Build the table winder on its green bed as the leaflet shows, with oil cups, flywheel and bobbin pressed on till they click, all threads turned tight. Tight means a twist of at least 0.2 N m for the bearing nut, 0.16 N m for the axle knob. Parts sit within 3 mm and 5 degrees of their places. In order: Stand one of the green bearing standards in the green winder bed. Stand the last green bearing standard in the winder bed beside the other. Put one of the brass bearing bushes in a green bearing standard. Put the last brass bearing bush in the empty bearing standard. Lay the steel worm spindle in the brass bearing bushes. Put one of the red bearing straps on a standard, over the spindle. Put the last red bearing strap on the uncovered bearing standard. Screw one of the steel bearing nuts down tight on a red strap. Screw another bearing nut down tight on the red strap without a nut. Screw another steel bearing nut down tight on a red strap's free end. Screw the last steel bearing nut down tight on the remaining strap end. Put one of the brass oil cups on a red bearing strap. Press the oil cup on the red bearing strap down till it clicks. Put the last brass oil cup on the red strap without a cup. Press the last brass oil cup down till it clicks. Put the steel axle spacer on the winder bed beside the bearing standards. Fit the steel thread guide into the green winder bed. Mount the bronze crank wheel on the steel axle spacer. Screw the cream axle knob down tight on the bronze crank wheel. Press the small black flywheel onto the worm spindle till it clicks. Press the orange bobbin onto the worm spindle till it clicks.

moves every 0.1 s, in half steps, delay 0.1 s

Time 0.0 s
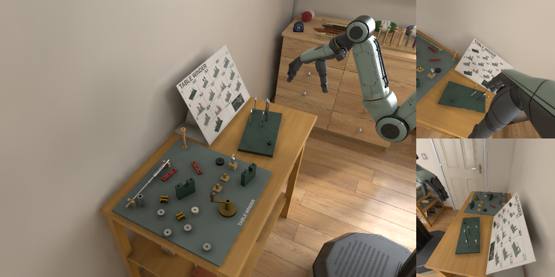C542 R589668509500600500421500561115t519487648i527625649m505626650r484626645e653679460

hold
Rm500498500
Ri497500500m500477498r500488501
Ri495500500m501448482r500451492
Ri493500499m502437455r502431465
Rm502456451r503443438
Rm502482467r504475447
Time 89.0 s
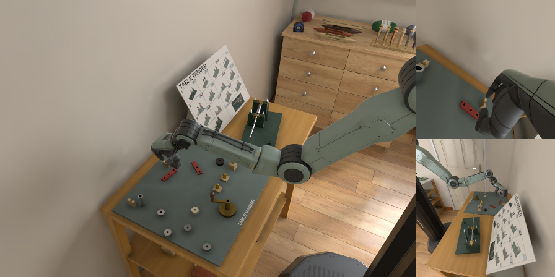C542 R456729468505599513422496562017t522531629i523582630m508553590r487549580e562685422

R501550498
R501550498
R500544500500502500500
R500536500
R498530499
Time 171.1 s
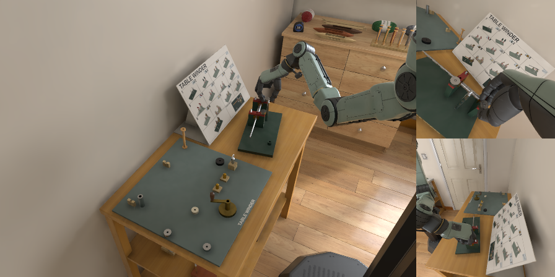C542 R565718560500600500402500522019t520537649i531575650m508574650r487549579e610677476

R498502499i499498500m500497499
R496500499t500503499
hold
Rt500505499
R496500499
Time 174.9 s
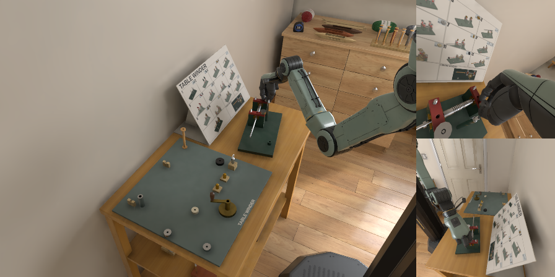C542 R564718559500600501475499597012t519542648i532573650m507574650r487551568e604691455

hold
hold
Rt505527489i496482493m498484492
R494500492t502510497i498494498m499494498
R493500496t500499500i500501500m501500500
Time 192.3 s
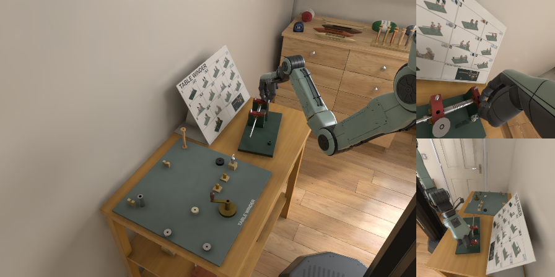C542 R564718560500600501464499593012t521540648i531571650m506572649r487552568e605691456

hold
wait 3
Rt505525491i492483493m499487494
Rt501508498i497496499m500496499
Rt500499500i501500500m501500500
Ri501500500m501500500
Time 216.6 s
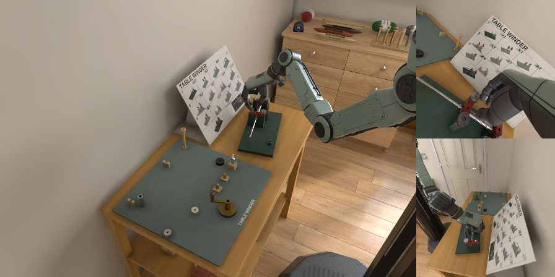C542 R547718549500600499405500531016t520539649i531574650m508573649r487548580e602683466

R466500437
R472500422
R479500419
R498502431t515506501
R523500471500500500500t510508499
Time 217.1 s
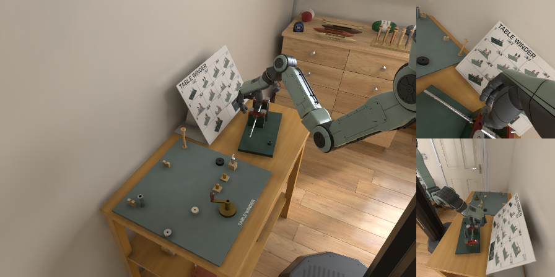C542 R540718536500600500405500531022t513532649i531574650m508573650r487548580e601690456

R533500524t503501500
R530502562t501499500
R510502553
R494502529
R492500508m499493498
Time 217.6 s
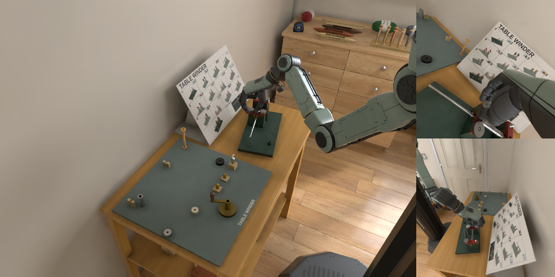C542 R544718540500600500405500530019t520538649i531575650m508577651r487548580e602688459

Rm500496498
R498500501t498503500
Rt498504499
Rt498505499
R500500500t498506499
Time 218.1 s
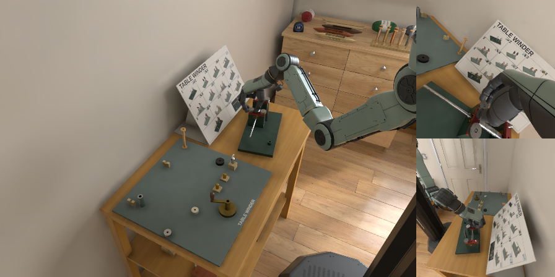C542 R544718541500600500405500531019t521535649i531574650m508573649r487548580e602688459

Rt499504499i500496500m500500501
Rt499503499i500494500m500501500
Rt499505499i500499500m500499500
Rt501519495i498493497m500493497r500500498
Rt503534488i497486494m499486494r500500496
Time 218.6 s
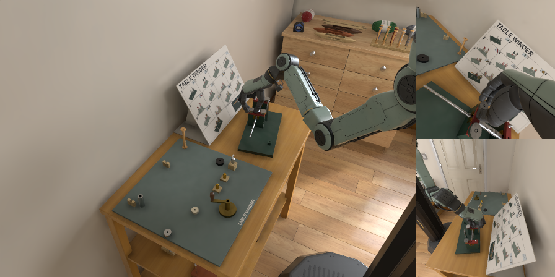C542 R544718541500600500405500531019t520535649i532572651m508574650r487548580e602688459

Rt504543481i496481492m499482491
R502500501r500500496
R505500497i497481492r500500497
R507498498500508500500t502540482m498482491r500500497
R507498498500522500500t501539482i497480492m498481491r500500497
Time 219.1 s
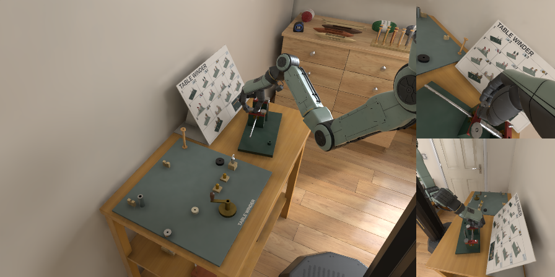C542 R544718540500600500405500532014t522540649i531572650m509574649r487548574e602689458

R505498497500532500500
R503498497501536498500t501538483m499479490r500501497
R502500499501538498500
R504500499498538499500
R502498499500536500500t505537483r500501498
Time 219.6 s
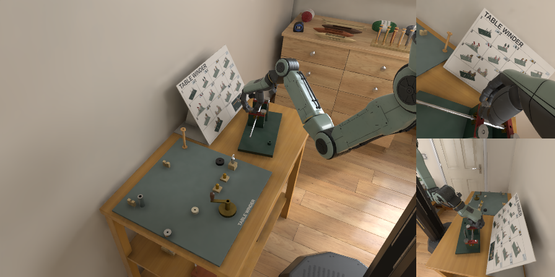C542 R544718540500600500420500559012t518541648i531571650m506574650r487549570e602693451

R501498498501536498500
R502498499501538498500
R502498501500538500500t509536484m501478489r499502499
R502498501500536500500
R502498501501536498500
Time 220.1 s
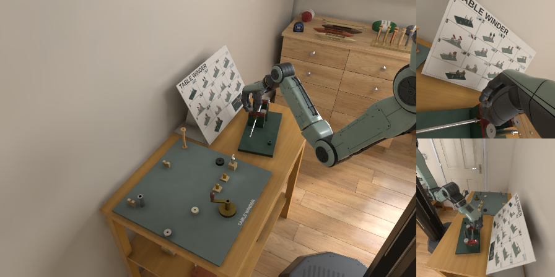C542 R544718539499600500444500583011t514542648i531570649m506576650r486552567e600695446

R502498501501538498500t513536484m500476488
R502498499501538498500
R504498499500530500500
R504498499t515536484
hold
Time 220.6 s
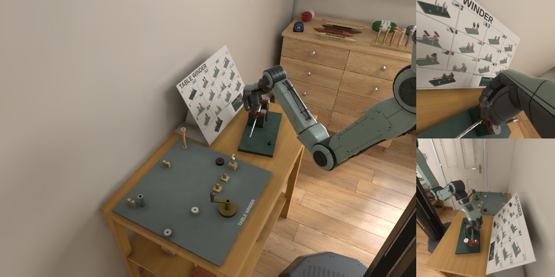C542 R543718539499600501471499596011t513542647i531569649m505576650r486552567e598696444

hold
R502498499500500500500t517536484i496482492
hold
hold
hold
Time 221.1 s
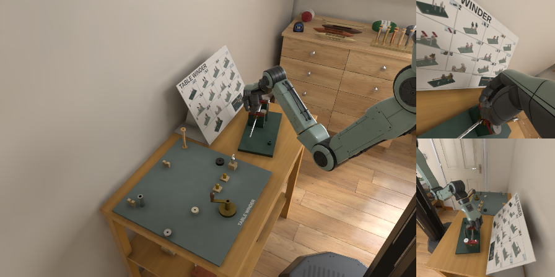C542 R543718539499600501470499595011t514542648i531569649m505576650r486552567e598696444

R500500500500500500500
Rt518536484m501475488
hold
hold
Rt512527490i497487495m502482492
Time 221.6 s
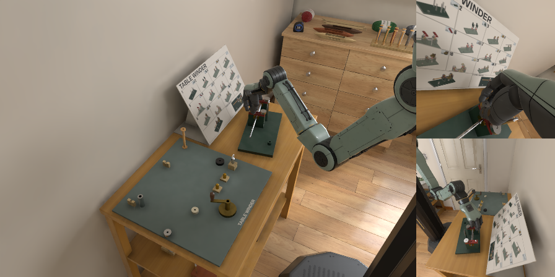C542 R543718539499600501469499595011t515542648i531569649m505575650r486552567e598696444

R501498498t503508498i499496499m501495498
Rt499500500i500501500m499500500
Rt499500500m499500500
Rt501500500i499501500m499500500
Rt501499499m500500499
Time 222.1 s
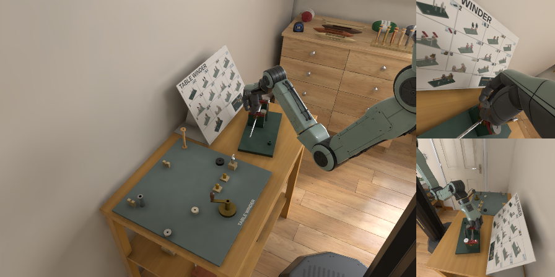C542 R543718539499600501470499595016t514540648i532571650m505578651r486552567e598696444

Rt501497499i500503499m500502499
Rt502491500i500508499m501506499r500498504
Rt503490501i500512500m501510500r500499506
Rt503493501i499510501m503507500r500499506
R500500500t503497501i499504501m502501500r501499506
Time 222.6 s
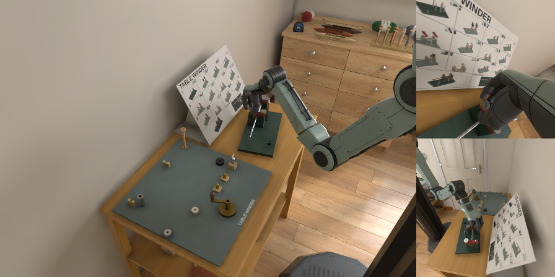C542 R543718539499600501470499595034t517531648i532582649m506586650r486551572e598696444

Ri499500500m502497500r501499505
Rt501500500i500498500m501497500r500498505
Ri500499500m500497500r500499503
Rm500498500
hold
hold
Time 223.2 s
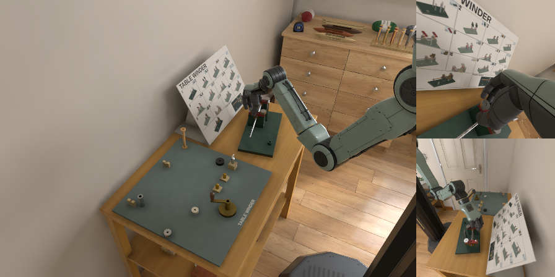C542 R543718539499600501470499595034t519529649i531583650m508583650r487549579e598696444

R501498502498502499500m500501500
R503496505499504498500
R501498504
R499500504
hold
R499496502
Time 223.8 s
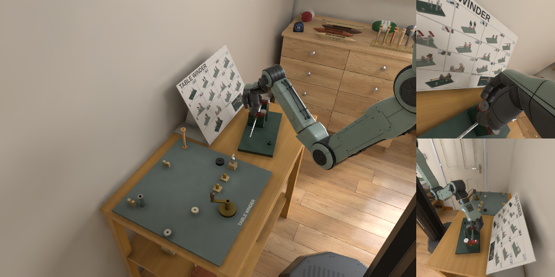C542 R544718540500600500472500596035t519529649i531583650m508584650r487549579e597695445

R499490502
R500484500
R500474500
R500464500
R500464500
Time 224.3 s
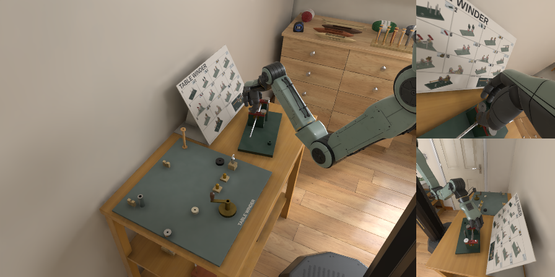C542 R544713540500600500472500596035t519529649i531583650m508584650r487549579e596694447

R500472500
R500484500
hold
hold
R490502485m500499500
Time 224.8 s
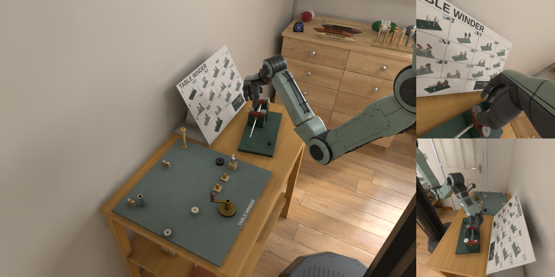C542 R544708540500600500472500596035t519529649i531583650m508584650r487549579e595693448

R480502466500498500500
R469502448500496500500
R462502435500494500500
R453504421498490499500
R446506408498490499500
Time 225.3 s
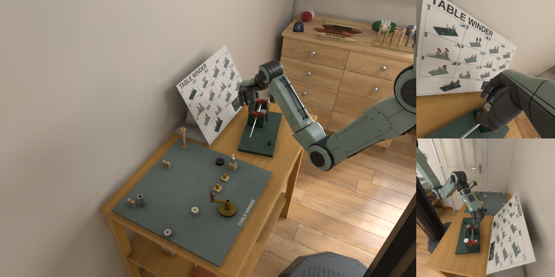C542 R537709530500600501469499595034t519529649i531583650m508583650r487549579e594695442

R442506403500488500500
R440506400500486500500
R440506400498486499500
R440508400498486499500
R440510400498484499500
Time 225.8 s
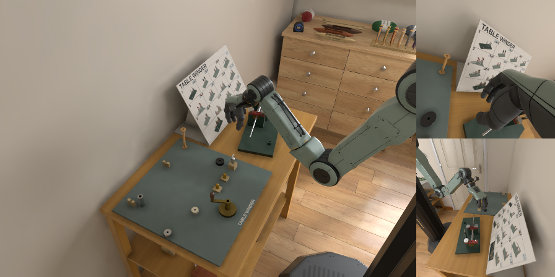C542 R519710500500600501457499590034t519529649i531583650m508583650r487549579e592699427

R442512401498484499500
R440512400498484501500
R440514400498484501500
R442516401498484499500
R442514401498484501500
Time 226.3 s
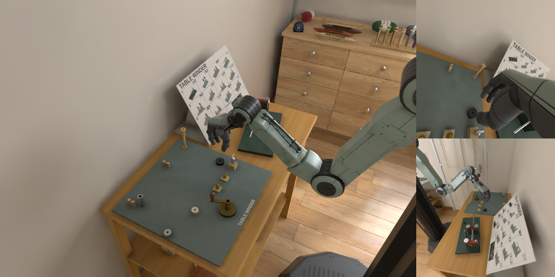C542 R503714472501600500444500583034t519529649i531583650m508583650r487549579e590701418

R440514400498484501500
R440514400498484499500
R440516402499484502500
R440518402499486502500
R442518401498486501500
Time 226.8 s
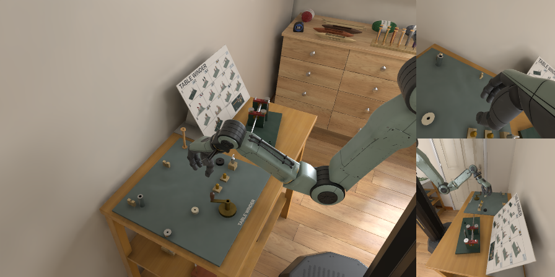C542 R488718447501600500433500574034t519529649i531583650m508583650r487549579e586700412

R442518403498486501500
R445520408498488499500
R447520413500488500500
R453518423499490502500
R461516431498492501500
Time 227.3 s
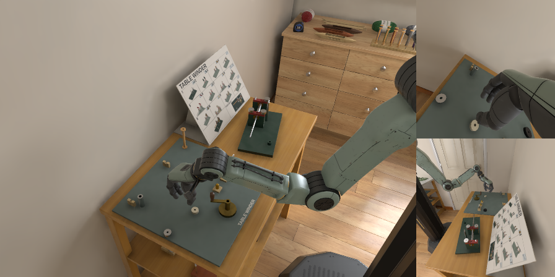C542 R472723421501600501424501565034t519529649i531583650m508583650r487549579e577696404

R466512443498494501500
R472510453499496502500
R477506464499496502500
R484506475
R492502485
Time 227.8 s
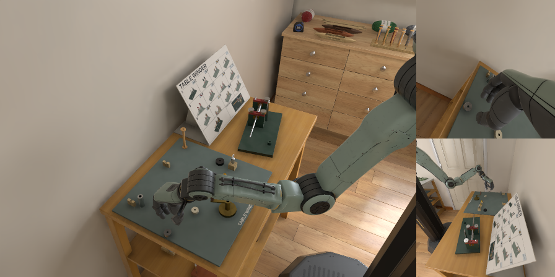C542 R462727405501600500421501561034t519529649i531583650m508583650r487549579e571693399

hold
hold
hold
hold
hold
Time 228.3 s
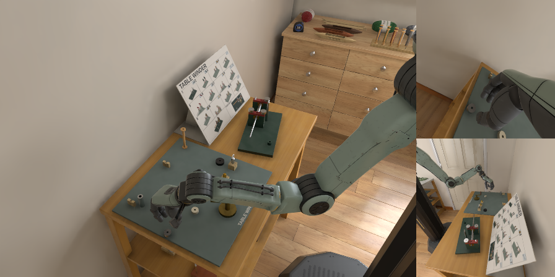C542 R462727403501600500421501561034t519529649i531583650m508583650r487549579e571693398

hold
R501500502
hold
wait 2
R494512492
R489524487500498500500
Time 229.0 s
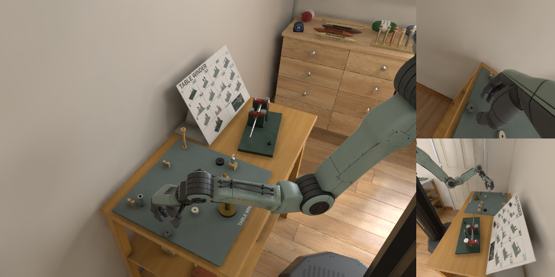C542 R461728403501600500421501561034t519529649i531583650m508583650r487549579e570692398

R489532487
R492536490
R498536493
R499530498
R500522500
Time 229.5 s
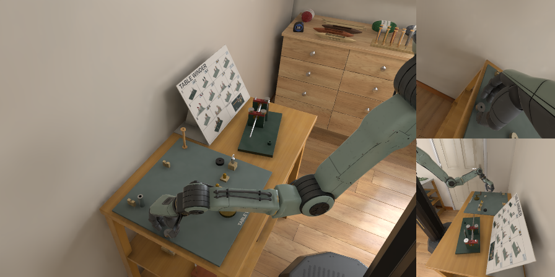C542 R459737401501600500420501560034t519529649i531583650m508583650r487549579e570692397

R500516500
R500508500
hold
hold
Rt500503500i500497500m500497500
Rt500505500i500495500m500495500
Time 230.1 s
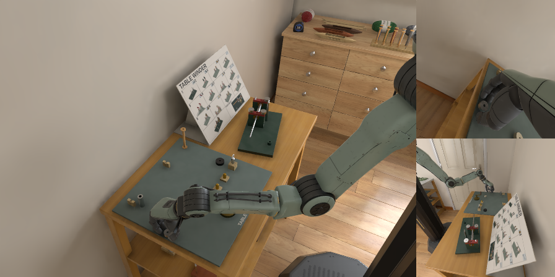C542 R460740401501600500420501560033t519530649i531582650m508582650r487549579e571693398

Rt500505500i500495500m500495500
Rt500505500i500495500m500495500
Rt500504500i500495500m500495500
Rt500504500i500495500m500495500
Rt500499500i500495500m500499500
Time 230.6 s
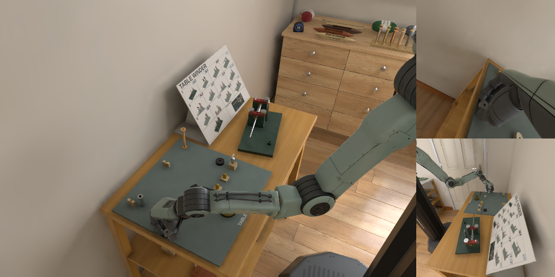C542 R460739401501600500420501560020t519536649i531574650m508575650r487549579e571693398

Rt500503499i500499499m500498499
Rt501509498i499498499m500497498r500500498
Rt501513497i499497499m500495498r500500496
R500492500t501510498m500496499
R502476501i499495499r500500497
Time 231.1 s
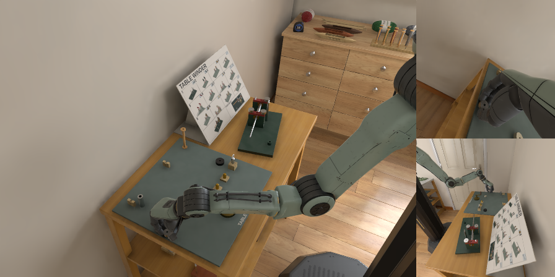C542 R460739401501600500420501560018t520538649i531574650m508575650r487549576e571693398

R507462512m500494498r500500497
R518454532r500500497
R530456556500498500500r500501497
R543462578500496500500t501510497r500501497
R552470595500496500500t501511497i499495498r500501497
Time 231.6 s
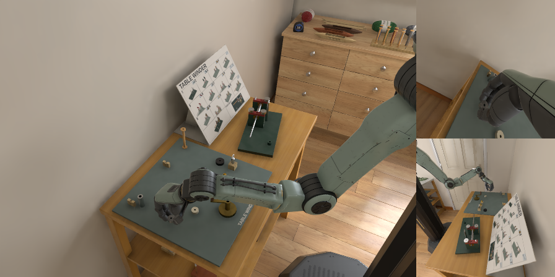C542 R466728412500600500419500559017t520537649i530573650m509574650r487550571e576695402

R556474605500496500500t501513496i499494498m499493497r500501497
R560478606501494498500
R560478606501494498500r500501498
R559478608501494498500
R559480608501494498500
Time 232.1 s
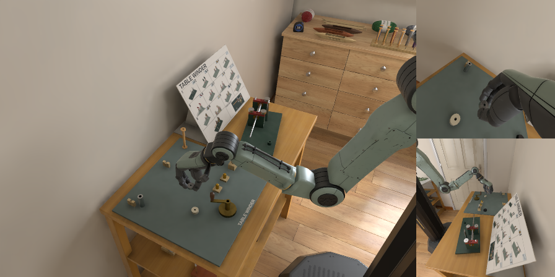C542 R481722439500600499417500555017t520538648i530573650m508574650r487551568e585699410

R557480607502494501500
R558482605502492501500
R560484606501492498500
R559484608501494498500
R559484608500494500500
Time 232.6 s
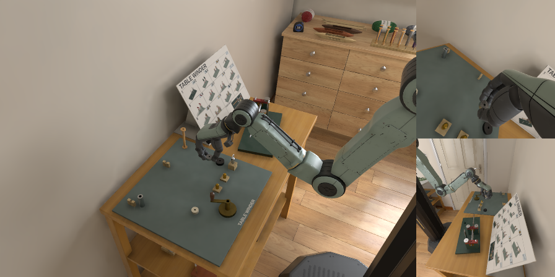C542 R498717469500600500413500549017t520538648i530573650m508574650r487551567e592701420

R559484608500492500500
R560484606501492498500
R560484606502494499500
R559486608502494499500
R559486608501494498500
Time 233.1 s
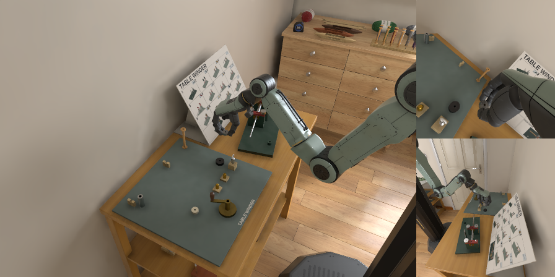C542 R516712502500600500409500542017t520538648i530573650m508574650r487551567e594697437

R559486608500494500500
R559488608500492500500
R560490606501494498500
R560490606502494499500
R560490606502494501500
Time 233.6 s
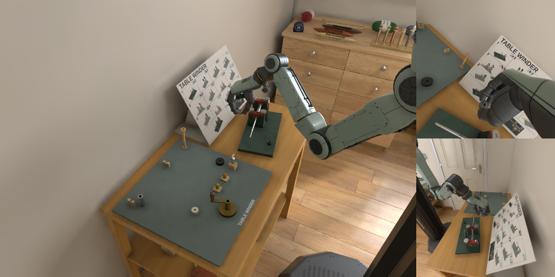C542 R532709529501600499407501536017t520538648i530573650m508574650r487551567e596691452

R559490603502496501500
R552494595502496501500
R547496584t500512497r500501500
R540500571502498501500
R533504559
